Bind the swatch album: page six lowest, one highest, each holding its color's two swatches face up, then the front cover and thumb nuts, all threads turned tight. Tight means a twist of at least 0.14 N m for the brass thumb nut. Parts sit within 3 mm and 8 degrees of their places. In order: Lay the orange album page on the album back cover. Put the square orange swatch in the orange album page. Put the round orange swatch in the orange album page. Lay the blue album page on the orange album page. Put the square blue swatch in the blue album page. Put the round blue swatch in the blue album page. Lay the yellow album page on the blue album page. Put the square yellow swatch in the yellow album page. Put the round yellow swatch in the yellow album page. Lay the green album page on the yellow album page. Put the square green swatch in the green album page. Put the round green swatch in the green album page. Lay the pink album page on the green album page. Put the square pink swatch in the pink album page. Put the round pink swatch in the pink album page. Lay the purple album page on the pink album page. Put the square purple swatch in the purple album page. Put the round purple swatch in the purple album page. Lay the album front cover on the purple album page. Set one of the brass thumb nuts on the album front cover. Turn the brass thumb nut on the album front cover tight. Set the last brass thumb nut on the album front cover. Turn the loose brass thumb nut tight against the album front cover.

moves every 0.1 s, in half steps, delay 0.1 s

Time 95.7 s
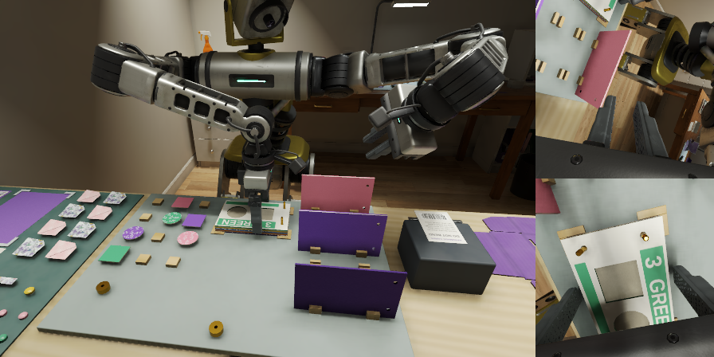C530 R491608392500600501488501401108e424528404 L545564386471571564493432573022e599525412

R500492500 L501508507488504497500
R498484499 L503518517478510494500
R483480494 L505526527470512492500e524500534
R464482487 L506532529467514491500
R440490478e447488513 L505532531465514490500
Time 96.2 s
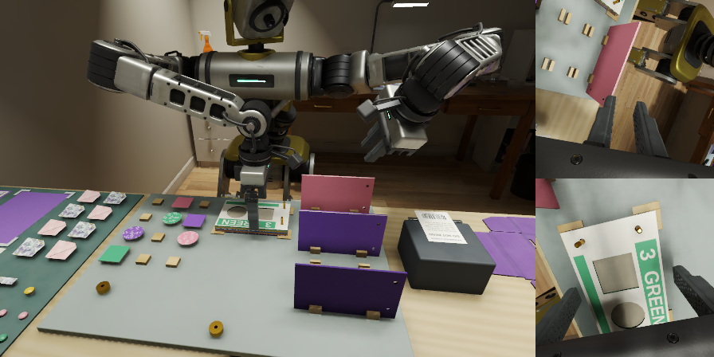C530 R485603390500600501488501401108e420526405 L546570392482587547497452588022e604526419

R418498468500500500460e431492518 L505532531465512490500
R409500463500502500460e425500522 L506536529465514490500
R406502464500500500460e428504525 L504538524467514491500
R408502465500500500478 L504538515467514491500
R408500465 L504536506467514491500
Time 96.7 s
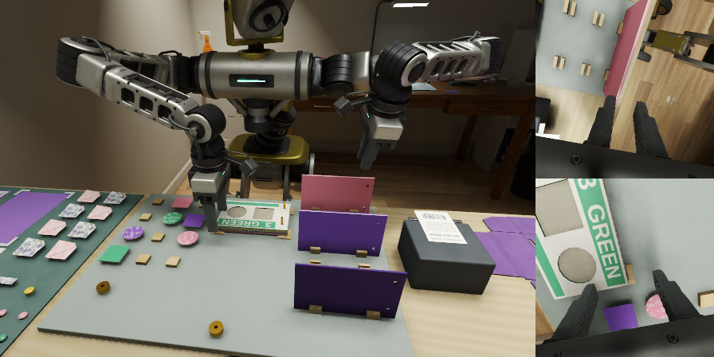C530 R460604381501600500487501401052e400526411 L547580398495598517507484598022e610532428

R406502464 L503528499469512492500
R407502462 L503518495472510493500
R409502463e458504529 L502508496482506496500
R409500463e463504527
R409500463e466506526
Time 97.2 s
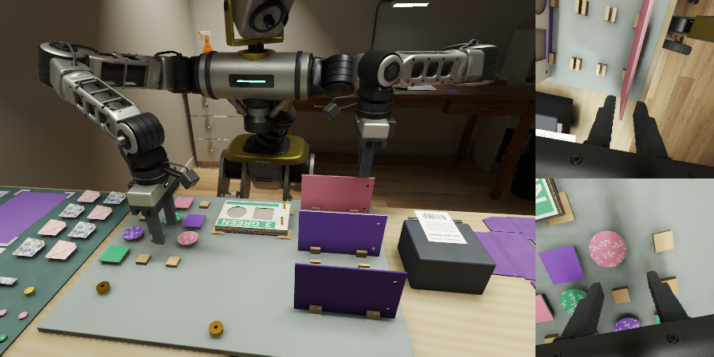C530 R437604372501600500487501401052e387528420 L548584398499600499513501599022e612535431

R410502466
R421508471
R438514477
R463516485499500502500
R486514493
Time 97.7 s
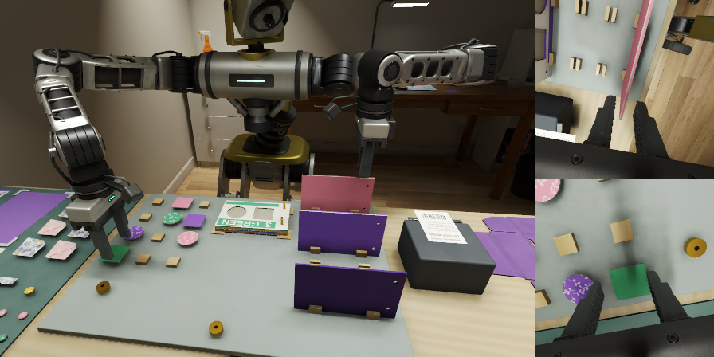C530 R418606365501600501487501401052e381532424 L547584398499600500512500599022e612534431

R496510498
hold
hold
hold
R501504498 L500514500
R501510498 L500526500
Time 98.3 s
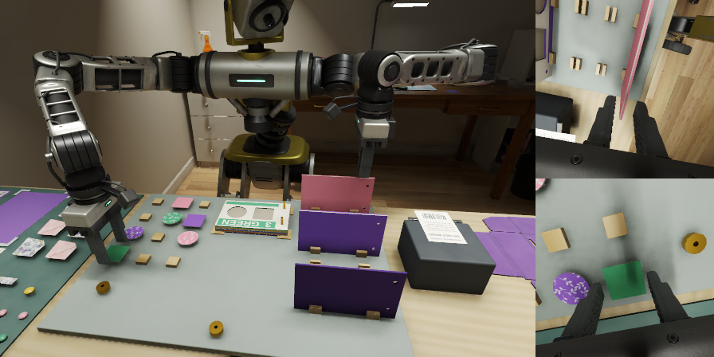C530 R417608365500600500487500401052e381533423 L548585398500600500512500599022e612535431

R500510500 L500534500
L502536501
R500502500 L502530501
L500520500
L497510501
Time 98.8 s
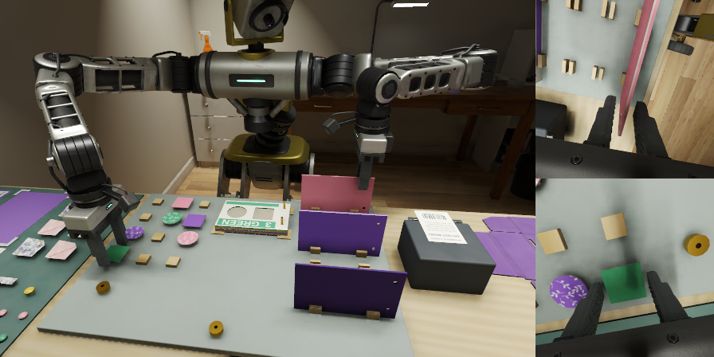C530 R417610365500600500487500401052e381534423 L548593398499600500512500599022e612537431

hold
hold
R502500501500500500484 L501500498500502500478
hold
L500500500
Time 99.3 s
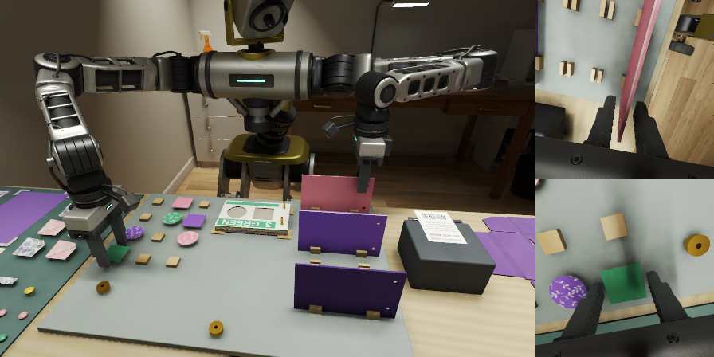C530 R418610365500600500487500401043e381534423 L548593398499600500513500599005e612537431

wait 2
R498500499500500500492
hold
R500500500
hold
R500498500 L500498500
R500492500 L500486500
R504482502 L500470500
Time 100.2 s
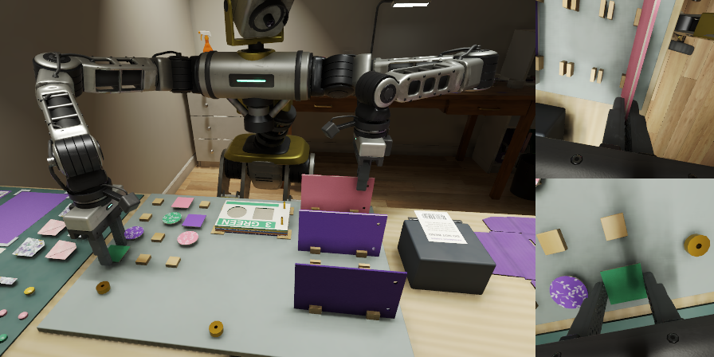C530 R417609365500600500487500401043e381533423 L548592398500600500513500599003e612537431

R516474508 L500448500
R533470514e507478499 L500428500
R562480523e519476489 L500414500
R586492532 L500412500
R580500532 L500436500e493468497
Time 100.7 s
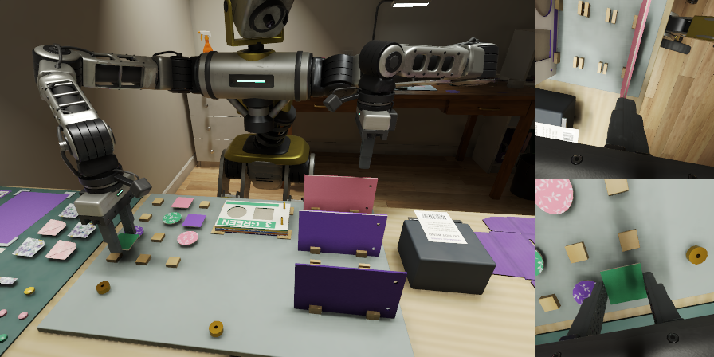C530 R431603370500600500487500401043e385529421 L548572398499600500513501599000e611532430

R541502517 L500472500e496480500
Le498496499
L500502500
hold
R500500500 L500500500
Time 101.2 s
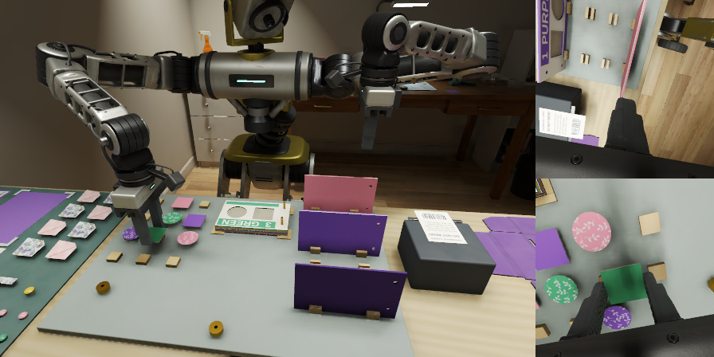C530 R436604372500600500487500401043e386528420 L548569398499600500513500599000e610529430

R513500506 L500512500500500500524
R535500515 L500532500
R562500523 L500550500
R583502531 L500560500
R593502538e552488470 L500554500
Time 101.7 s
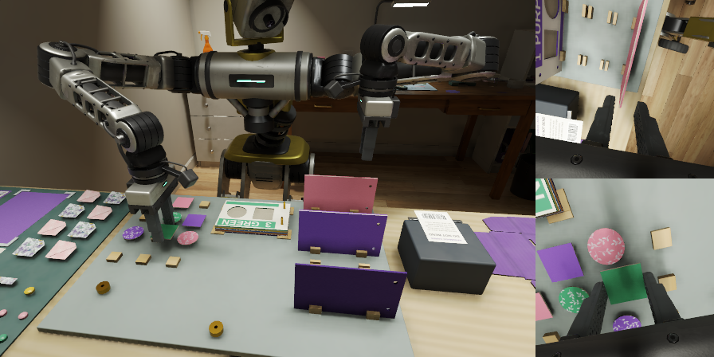C530 R448604376500600500487500401043e392528416 L548578398500600500513500599024e611533431

R596500539e559486468 L500538500
R596500539e564492468 L500520500
R596502539e567496470
R596502537e573500473
R596500537e577500477
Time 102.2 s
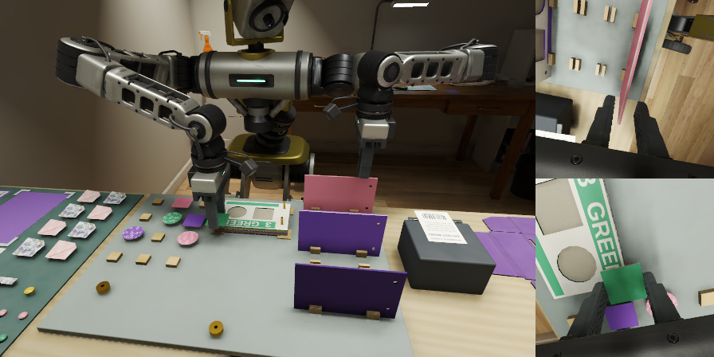C530 R475604387500600500487500401043e410525407 L548584398499600500513500599024e612535431

R587502535e573502482
R571508527e561504487
R547512518 L500500500
R523512509
R507508503
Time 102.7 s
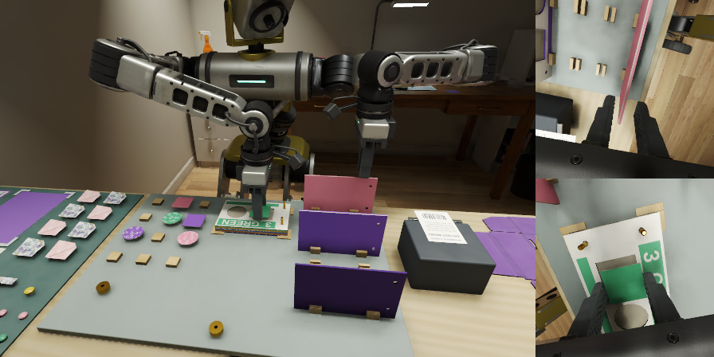C530 R492606393500600500487500401043e425527404 L548584398499600500513500599024e612535431

hold
R500500500
hold
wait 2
R500500500500500500510
R500500500500500500507
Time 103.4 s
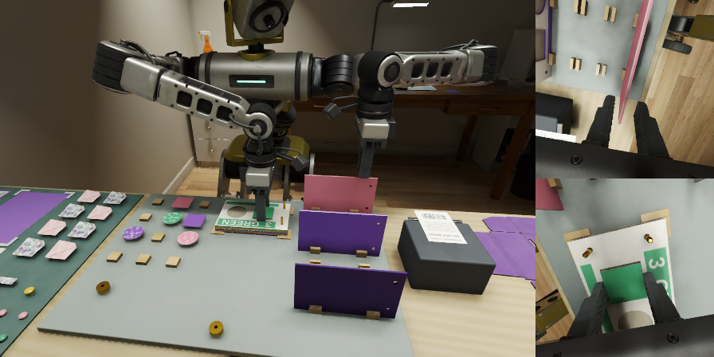C530 R492606393500600500487500401044e425527404 L548584398499600500513500599024e612535431

hold
hold
hold
hold
R500492500 L503512499
R496484500500500500503 L505526498
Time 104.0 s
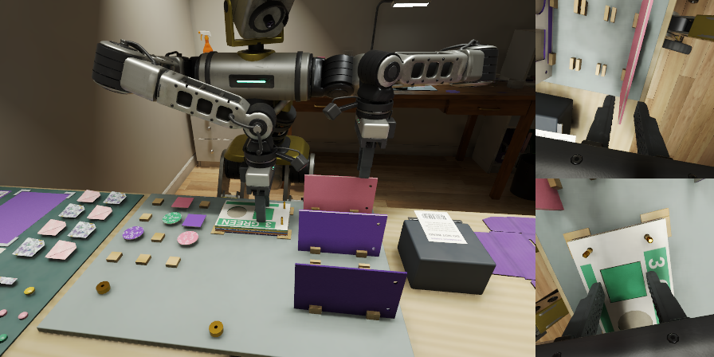C530 R492606393500600500487500401050e425527404 L548585398499600500513500599024e612535431

R480482499 L504534500
R459488498 L502536501
R434494499 L500530500
R416500500e423490521 L500520500
R407502500e420488528 L499510502
